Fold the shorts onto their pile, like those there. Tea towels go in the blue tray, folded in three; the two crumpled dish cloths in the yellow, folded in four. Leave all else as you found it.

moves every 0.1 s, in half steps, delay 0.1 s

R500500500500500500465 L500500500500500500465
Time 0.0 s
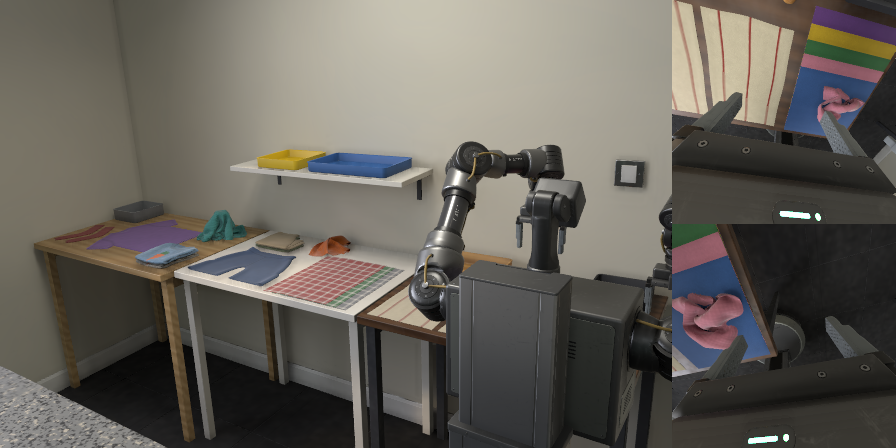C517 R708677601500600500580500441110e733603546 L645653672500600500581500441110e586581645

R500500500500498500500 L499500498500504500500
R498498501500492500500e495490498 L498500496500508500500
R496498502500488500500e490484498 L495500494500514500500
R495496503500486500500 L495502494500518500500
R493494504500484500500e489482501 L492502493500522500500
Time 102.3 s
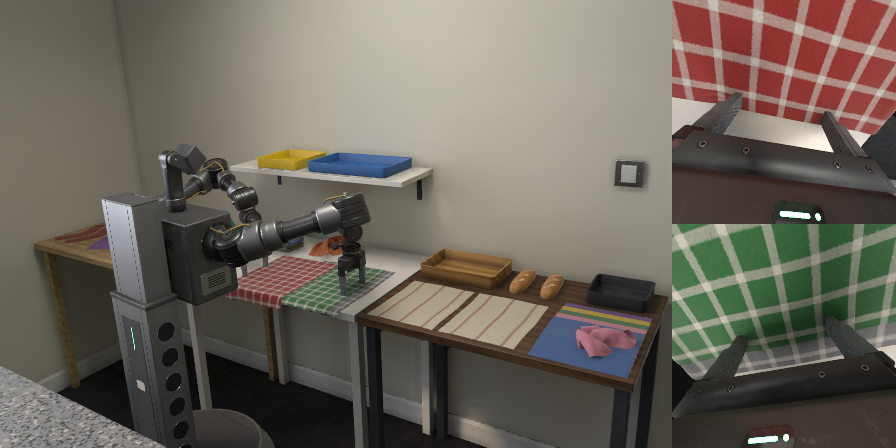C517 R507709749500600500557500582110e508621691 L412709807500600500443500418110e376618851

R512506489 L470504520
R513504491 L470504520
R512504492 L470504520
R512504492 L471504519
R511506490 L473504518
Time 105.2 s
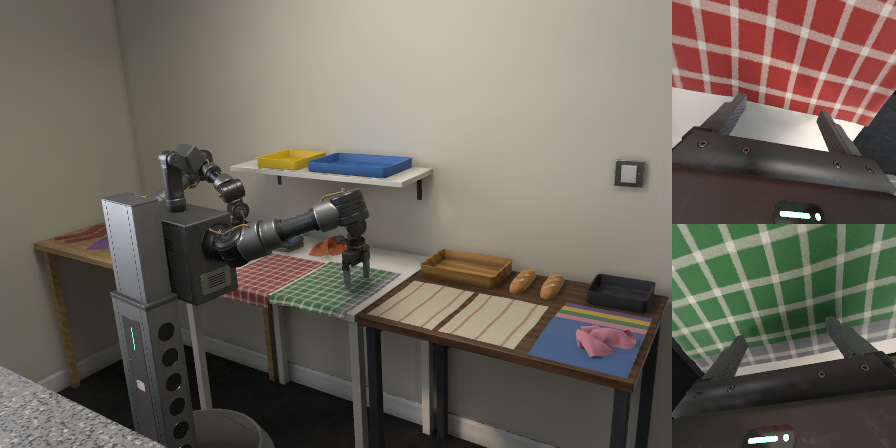C517 R510703748500600500557500582110e507617690 L400703818500600500443500418099e360610858

R464488561 L522490529
R456488569500500500477 L523492533500500500494
R455488579 L528492537
R452490583500500500494e482482585 L531492538500500500494
R449492586e478482590 L533494539
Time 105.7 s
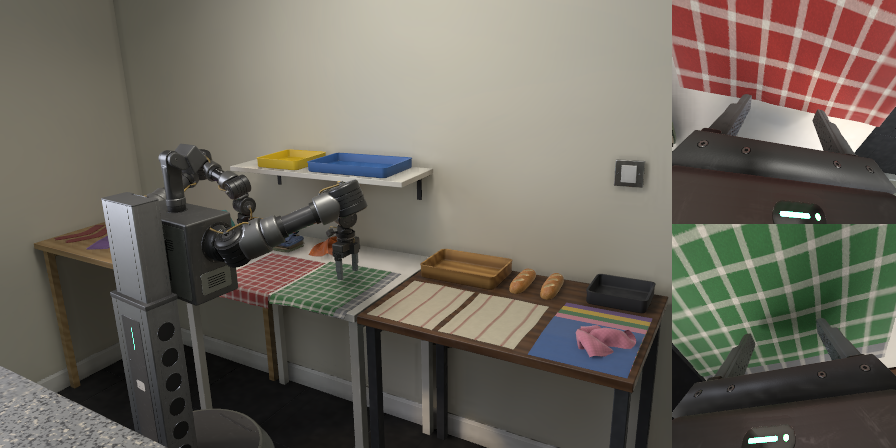C517 R502700763500600500557500582087e506614705 L405701825500600500443500418087e359610858

R448492587500500500495e474484590 L531494540500500500495
R449494586501500502500e466476587 L531496538
R450496583501500502494e460476585 L531496538500500500494
R455496579 L527498536
R457496575500500500494 L526498534502500499494
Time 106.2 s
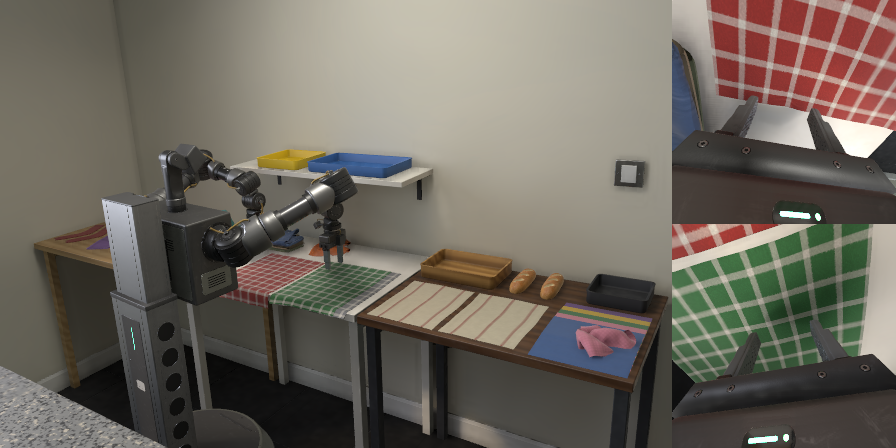C517 R489698784500600499557501582070e498609727 L413699835499600500443499418070e360610858

R458500573 L525500532
R460506572500500500494 L525504532500500500494
R459512574 L526508534
R458514577502500499494 L526512534500500500494
R461518574 L525514532e517508494
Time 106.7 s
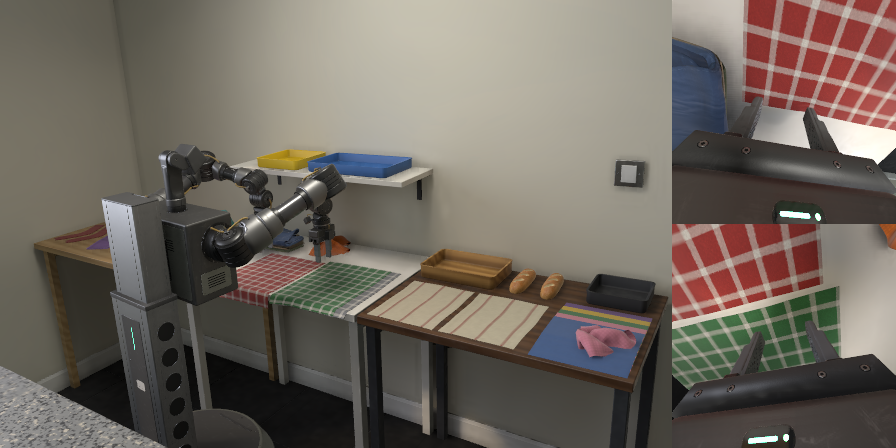C517 R479699802500600499557501582058e489610745 L420700843499600499443499418058e363612857

R465518565502500499494 L522516529502500499494e514504493
R475520548 L517516520e512508496
R485520532 L511516512
R492522515 L505518506
R498524505 L504522503
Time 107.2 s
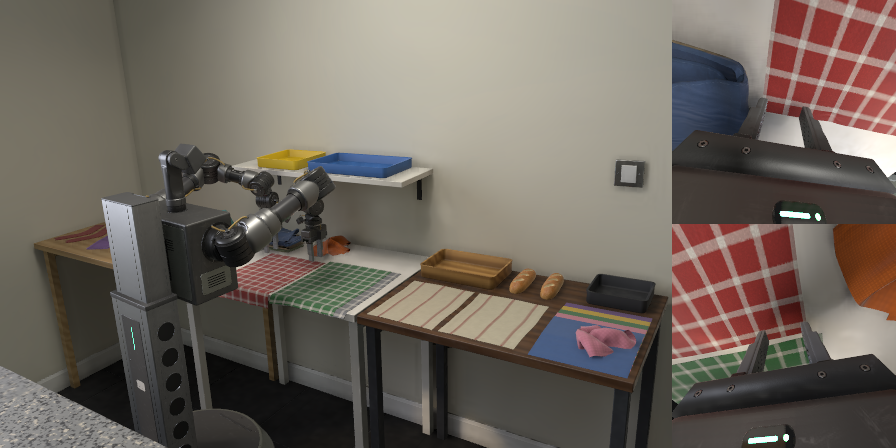C517 R472704817500600500557500582046e480615759 L424704849499600500443500418046e367614856

R500522500 L500522500
R500518500 L500518500
R499510498 L498512501
L500504500
R500500500
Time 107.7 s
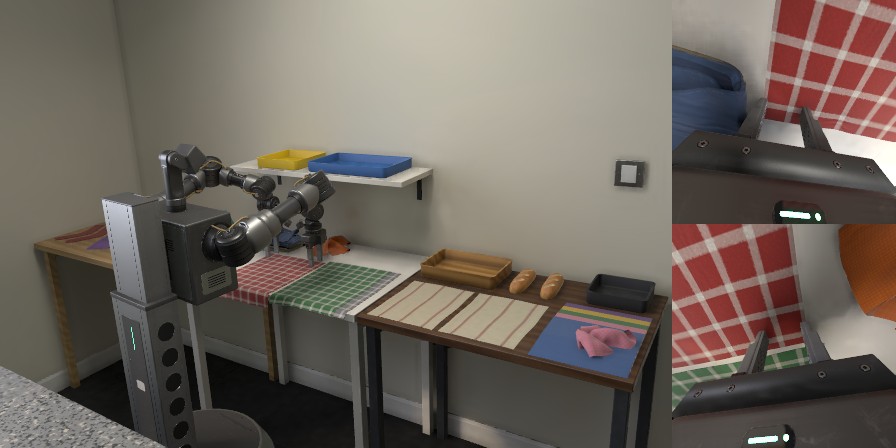C517 R471708817500600500557500582046e480618760 L425708850499600500443500418046e368617856

hold
hold
R500502500 L500502500
R499504498 L500504500
R499506498 L500506500
R500506500 L500506500
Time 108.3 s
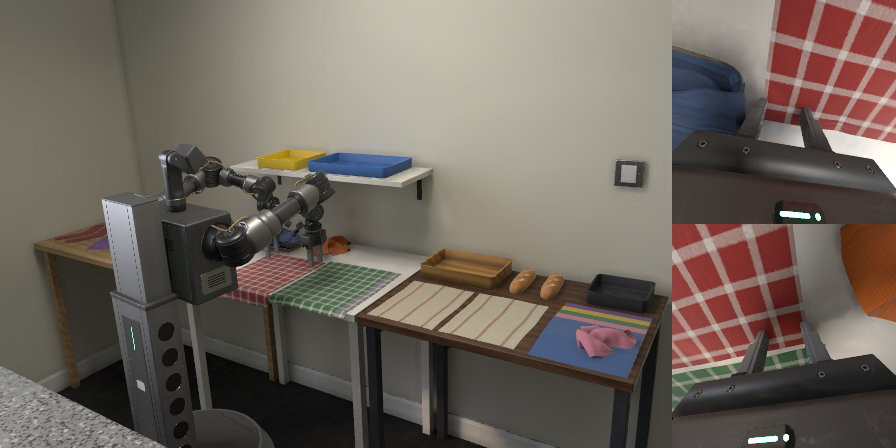C517 R471709817500600500557500582046e480618760 L425709849499600500443500418046e368618856

R500506500 L500506500
R500508500 L500506500
L500508500
hold
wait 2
R500508500498500501493 L500506500498500501493
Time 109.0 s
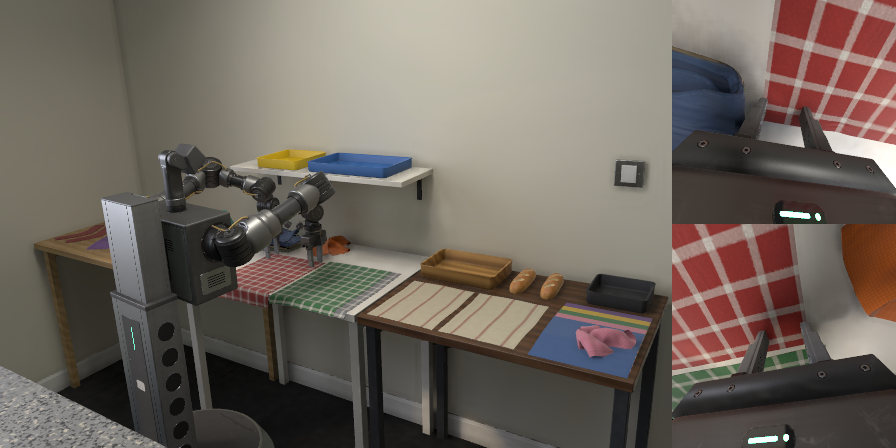C517 R471709817500600500557500582046e480619760 L425709849500600501443500418046e368618857

hold
R500506500
R500506500500500500504
R500508500
hold
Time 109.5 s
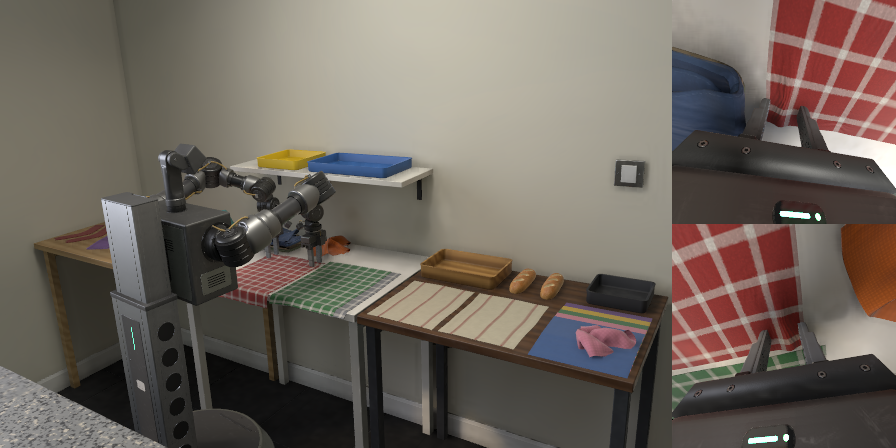C517 R471709817500600500557500582040e480619760 L425709849500600500443500418039e368618857

R500506500498500501493 L498508501500500500494
hold
R500508500 L498506501
L500506500
R500508500501498502494 L500506500498500501494
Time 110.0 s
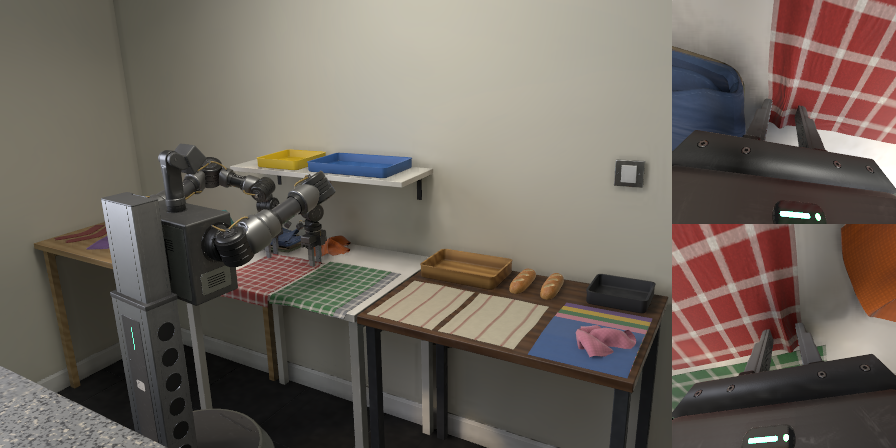C517 R471709817500600500557500582033e480619760 L425709849500600500443500418033e368618857

hold
L500508500
hold
R500506500498500501494 L500508500500500500493
hold
